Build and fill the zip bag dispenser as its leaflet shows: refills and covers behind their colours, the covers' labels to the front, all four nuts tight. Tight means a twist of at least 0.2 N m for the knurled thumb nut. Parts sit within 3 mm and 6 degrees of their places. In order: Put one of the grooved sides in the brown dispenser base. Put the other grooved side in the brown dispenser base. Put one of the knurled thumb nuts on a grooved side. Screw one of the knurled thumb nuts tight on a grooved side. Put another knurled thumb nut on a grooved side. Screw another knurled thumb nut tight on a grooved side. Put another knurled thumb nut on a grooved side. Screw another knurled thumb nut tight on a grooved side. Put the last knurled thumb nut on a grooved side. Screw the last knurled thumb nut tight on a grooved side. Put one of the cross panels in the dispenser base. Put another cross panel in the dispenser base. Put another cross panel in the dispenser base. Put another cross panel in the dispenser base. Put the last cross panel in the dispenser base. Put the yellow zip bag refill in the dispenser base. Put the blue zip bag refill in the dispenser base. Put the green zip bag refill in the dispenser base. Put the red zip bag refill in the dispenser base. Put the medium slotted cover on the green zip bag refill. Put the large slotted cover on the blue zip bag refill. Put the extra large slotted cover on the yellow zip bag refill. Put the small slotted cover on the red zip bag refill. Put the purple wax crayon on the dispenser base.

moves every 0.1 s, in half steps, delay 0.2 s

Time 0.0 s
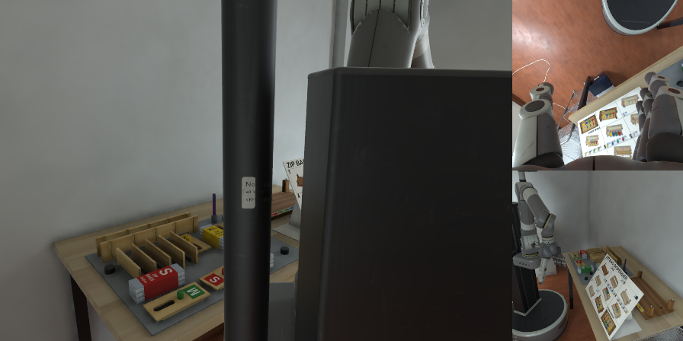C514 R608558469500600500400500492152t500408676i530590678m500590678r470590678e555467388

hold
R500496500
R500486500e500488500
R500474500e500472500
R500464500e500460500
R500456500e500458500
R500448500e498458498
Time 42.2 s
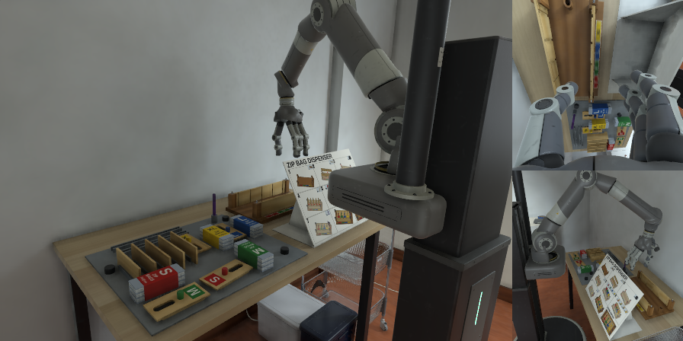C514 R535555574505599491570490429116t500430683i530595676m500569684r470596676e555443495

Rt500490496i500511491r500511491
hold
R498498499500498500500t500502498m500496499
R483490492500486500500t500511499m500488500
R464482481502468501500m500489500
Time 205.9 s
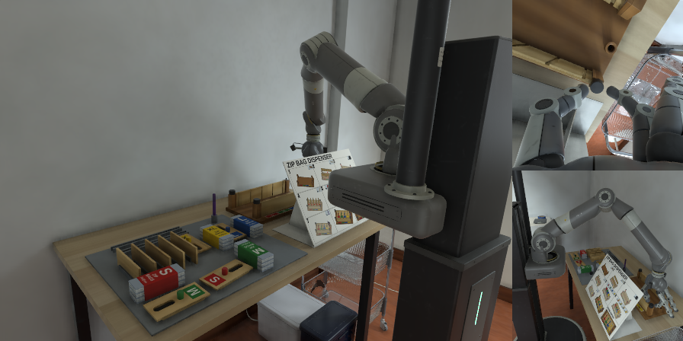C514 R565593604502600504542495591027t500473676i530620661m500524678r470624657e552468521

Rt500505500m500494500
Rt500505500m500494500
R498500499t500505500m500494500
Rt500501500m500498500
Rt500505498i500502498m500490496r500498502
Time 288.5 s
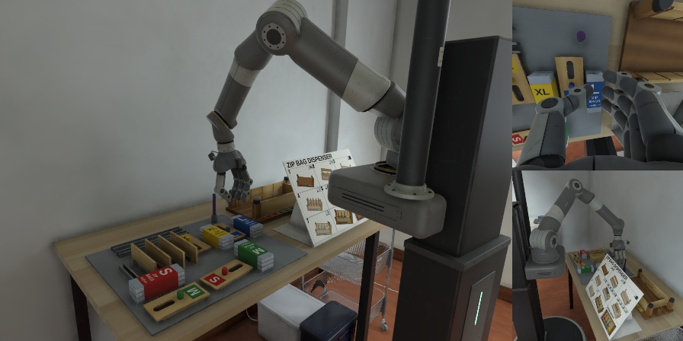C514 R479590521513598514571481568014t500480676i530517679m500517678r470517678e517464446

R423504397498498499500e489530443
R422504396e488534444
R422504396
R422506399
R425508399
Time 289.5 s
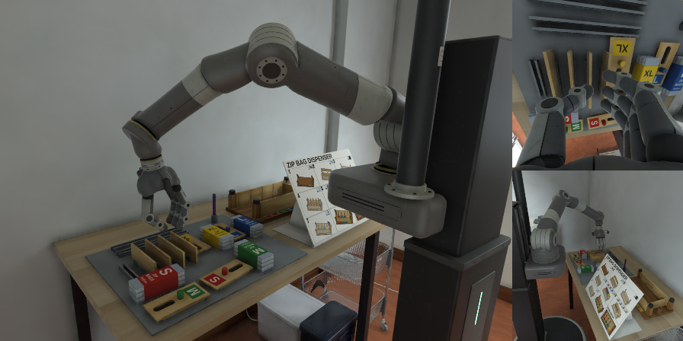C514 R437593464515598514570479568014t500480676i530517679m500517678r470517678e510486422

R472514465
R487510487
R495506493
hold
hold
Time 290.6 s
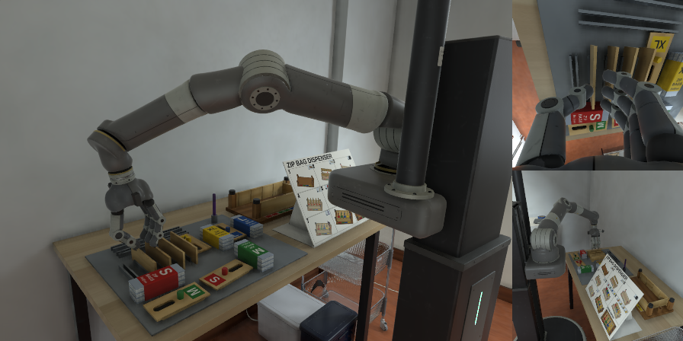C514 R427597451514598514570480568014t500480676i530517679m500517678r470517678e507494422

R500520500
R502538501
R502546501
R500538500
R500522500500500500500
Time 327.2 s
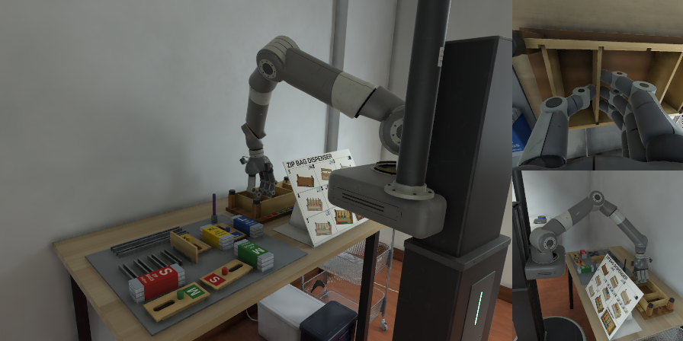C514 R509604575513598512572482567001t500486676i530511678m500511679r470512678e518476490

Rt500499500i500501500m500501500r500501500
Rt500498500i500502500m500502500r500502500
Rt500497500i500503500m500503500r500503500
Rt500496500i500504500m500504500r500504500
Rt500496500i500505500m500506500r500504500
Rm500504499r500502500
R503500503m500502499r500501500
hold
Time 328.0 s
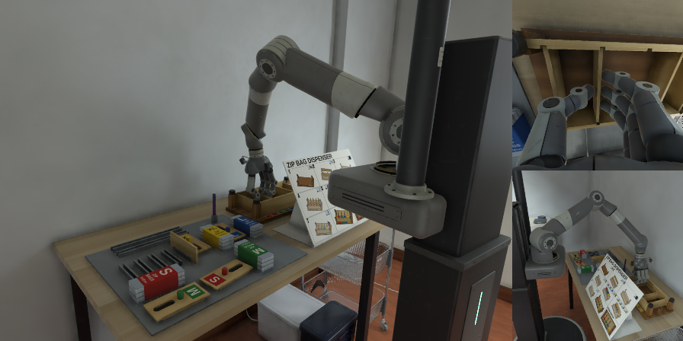C514 R509604575513598512572482567012t500481676i530516678m500517679r470517678e518476490

R500496500
R500480497
R495460491
R479446465
R465442436499500502500
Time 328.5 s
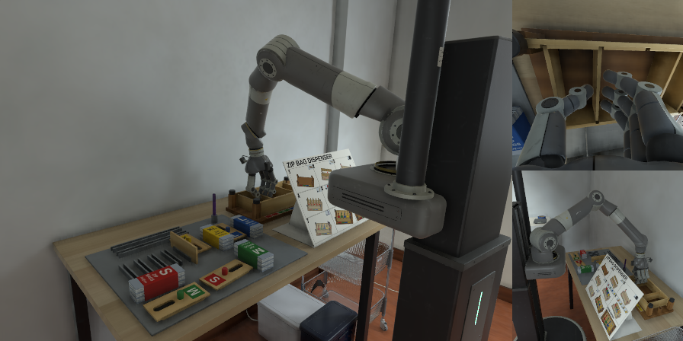C514 R509601575513598512572482567014t500481676i530518679m500518678r470517678e519473488

R449450413
R442464402
R439476397498500499500
R439482394497498500500
R439486394
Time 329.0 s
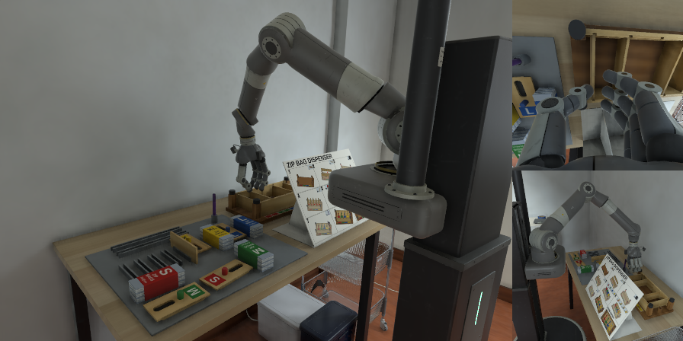C514 R497588554511599512572483567014t500481676i530518679m500518678r470517678e519463468

R439490394497500500500
R436494395
R437498393
R437500393497498500500e496508435
R437502393
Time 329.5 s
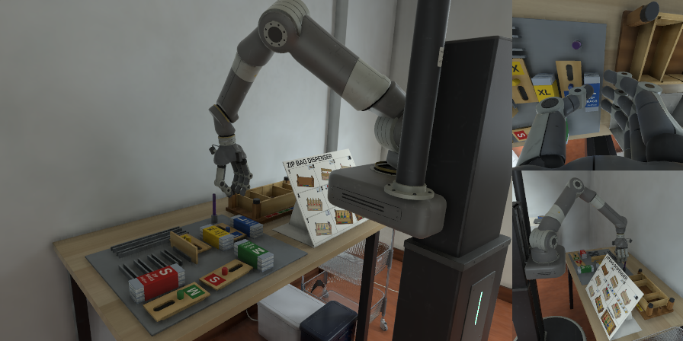C514 R480585525511599511572485568014t500481676i530518679m500518678r470517678e519461449

R437508396499500502500
R439512394499500502500
R439516394
R441520398497498503500
R444528407
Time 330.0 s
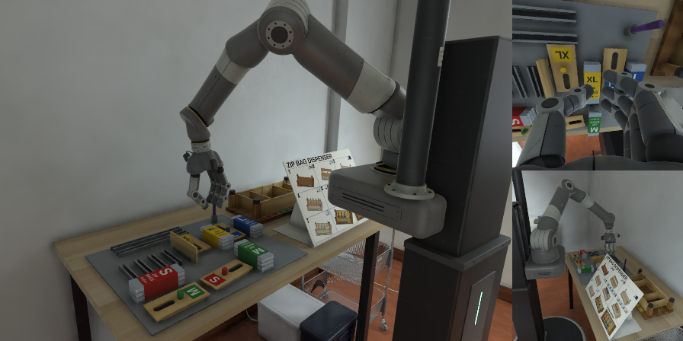C514 R462587495510599510572486568014t500481676i530518679m500518678r470517678e518465433

R453532418
R470534445497500500500
R486530473
R493518492
R497508497
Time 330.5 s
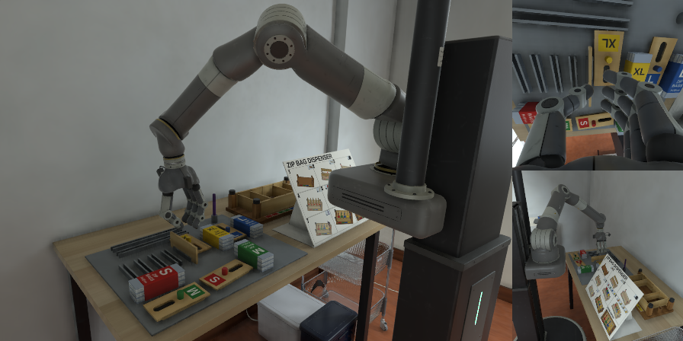C514 R450595474509599509571487569014t500481676i530518679m500518678r470517678e515473425

R498502499
hold
hold
hold
hold
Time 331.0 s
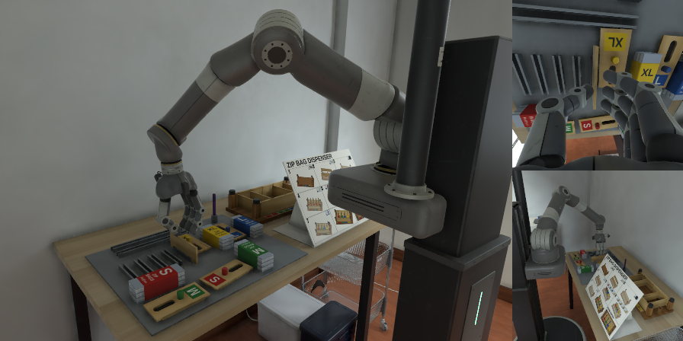C514 R450597473509599508571488569014t500481676i530518679m500518678r470517678e515474426

R502520501
R503538503
R502544501
R500538500
R501522498
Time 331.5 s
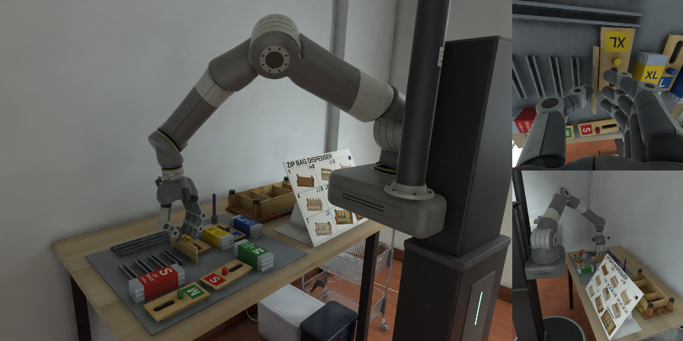C514 R450604474509599508571488569014t500481676i530518679m500518678r470517678e513478426

hold
hold
hold
Rt500504500i500495499m500496500r500496500
Rt500505500i500494499r500495500
Rt500505500i500494500m500495500r500495500
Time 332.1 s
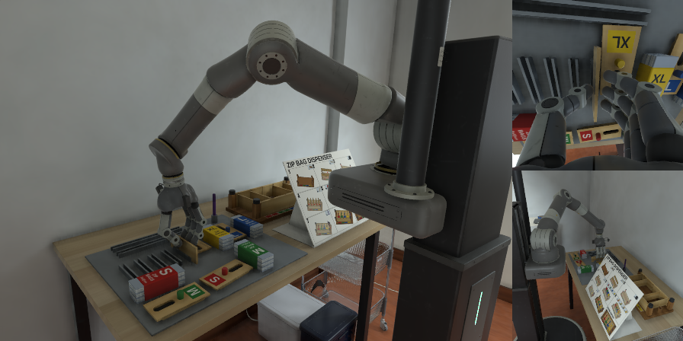C514 R450607473509599508571488569014t500481676i530518679m500518678r470517678e512479426

Rt500505500i500495500m500495500r500495500
R498500499t500502500i500495500m500495500r500495500
Rt500500499i500500499m500495500r500499500
Rt500505498i500498499m500499499r500498499
Rt500515494i500494497m500496497r500494497
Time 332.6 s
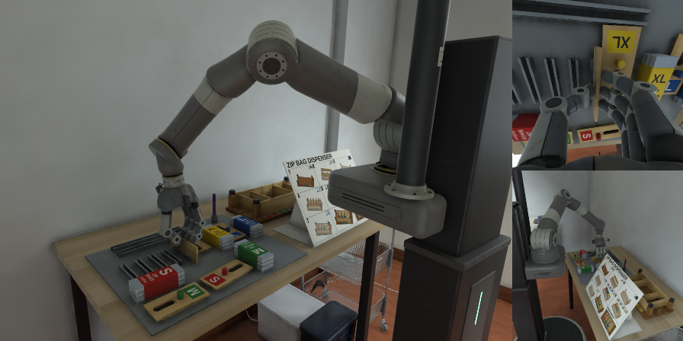C514 R450606473509599508571488569003t500485677i530511679m500511678r470511679e512479426

Rt500522490i500489496m500491496r500490496
Rt500523488i500488495m500489495r500488495
R502496501t500522489i500487495
R502478501
R503456505
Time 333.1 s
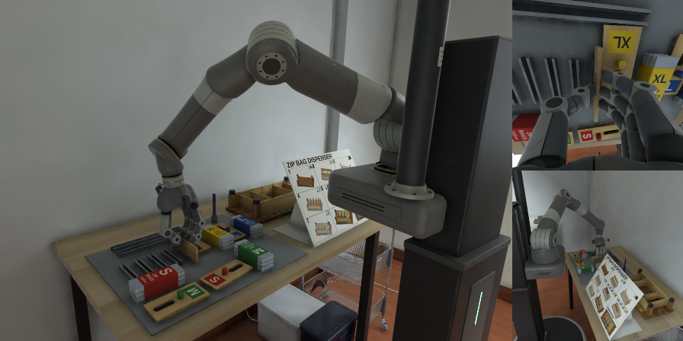C514 R450607473509599508571488569000t500487675i530511678m500511678r470511678e512479426

R520440529i500488495
R537432556e524450514
R553440581e523452526
R561452593501500498500e520456539
R565464598
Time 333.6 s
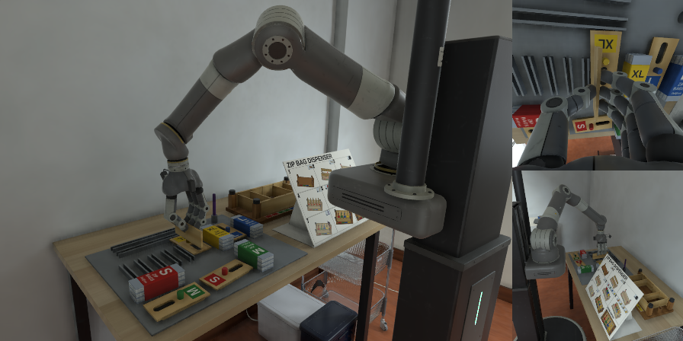C514 R455593482508599508571488569000t500487675i530510678m500511677r470511678e517468429

R568472601
R570478605503502497500
R568482604
R567486602
R570488605501500498500
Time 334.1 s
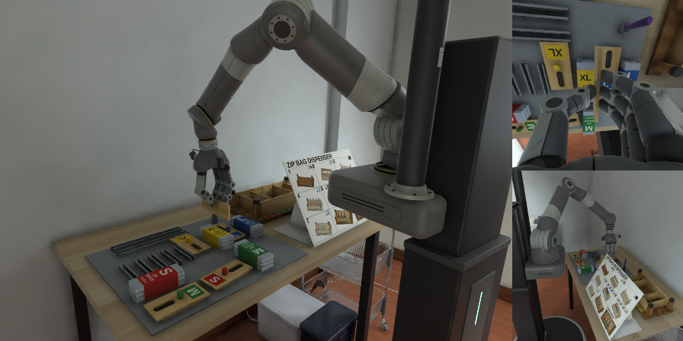C514 R474584510509599510572487569000t500487675i530510678m500511677r470511678e521459444

R570490608
R570492605501500498500
R570494605
R570496605501502498500
R570498605
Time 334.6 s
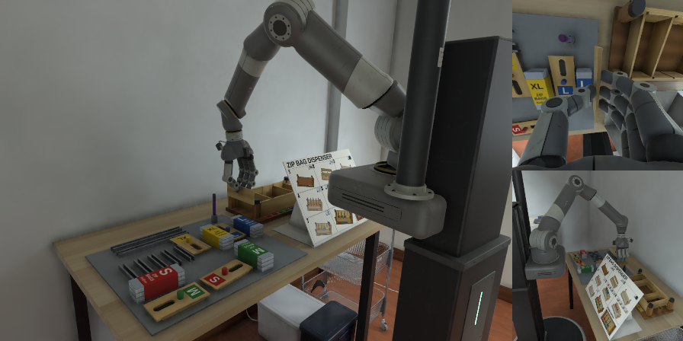C514 R492582538510599510571486569000t500487675i530510678m500511677r470511678e523457462

R568500604503500500500
R570504605
R568508604503500500500
R565510598501500498500
R556514586501500498500
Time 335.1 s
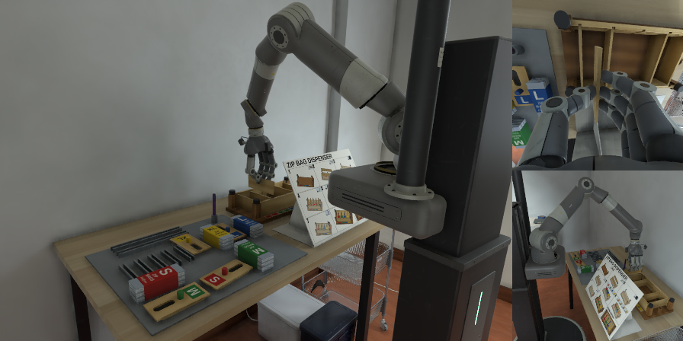C514 R512582568511599511572484568000t500487675i530510678m500511677r470511678e526460483

R541516561e503524544
R525516536
R510510516
R505506507
R500500503503500500500
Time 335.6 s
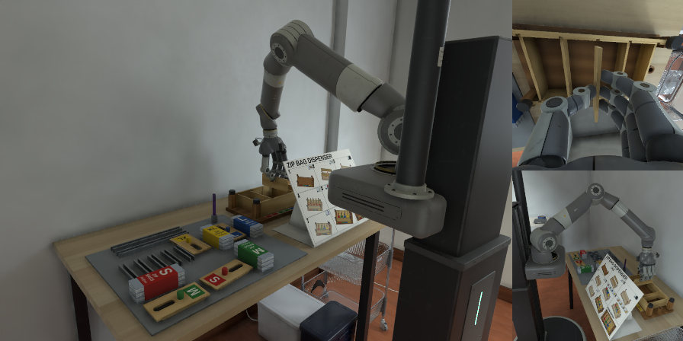C514 R523586585512599511572484568000t500487675i530510678m500511677r470511678e528466495

hold
hold
hold
hold
R493502505496500505500
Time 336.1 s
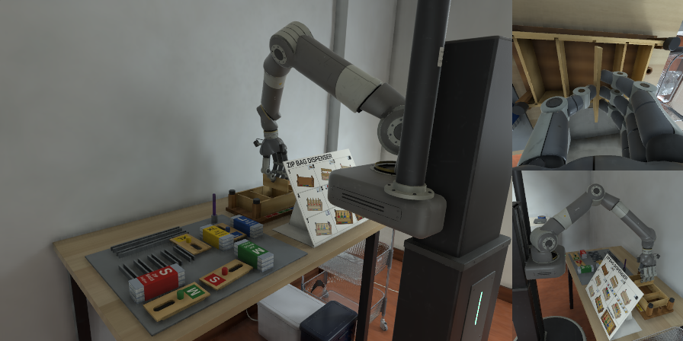C514 R523586586512599512572483568000t500487675i530510678m500511677r470511678e527466494

R488504511494500508500
R491504511
Rt500521489r500487494
R498502499
R500504500
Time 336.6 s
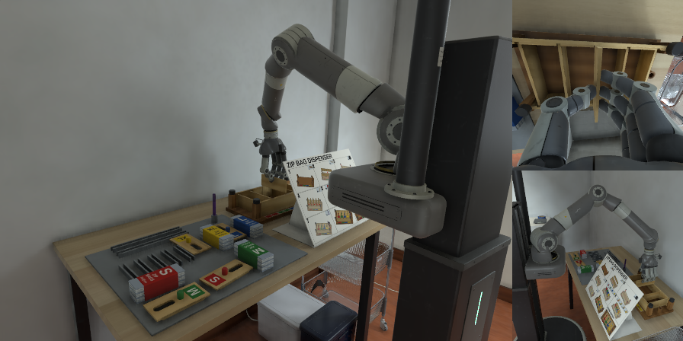C514 R521587587509599509572487568000t500487675i530510678m500511677r470511678e529467498

R502508501
R500508500
R502510501
R500512500
R502510501
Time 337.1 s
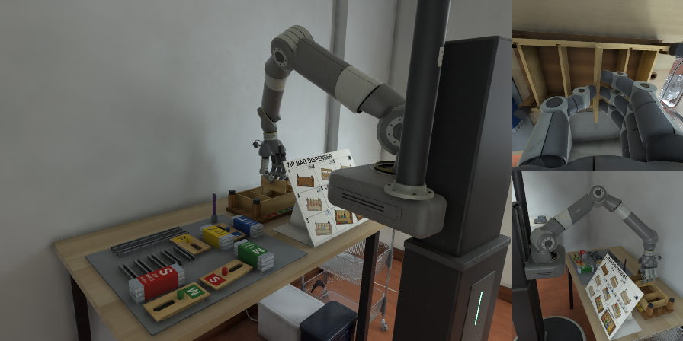C514 R521589587509599509572487568000t500487675i530510678m500511677r470510678e528468498

R500506500
hold
hold
hold
R500512500
R500528500
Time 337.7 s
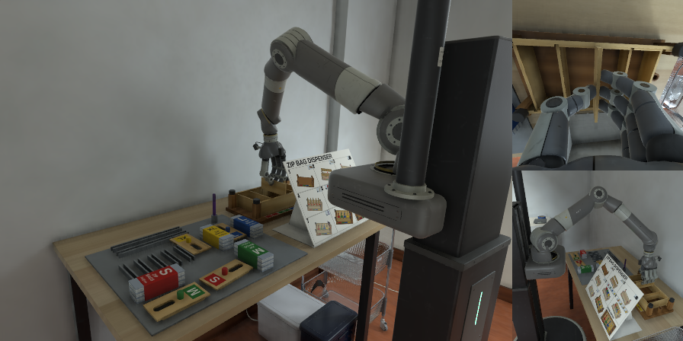C514 R521591587509599509572487568000t500487675i530510678m500511677r470510678e528469499

R500544500
R498550499
R501542498
R501530498
R500516500
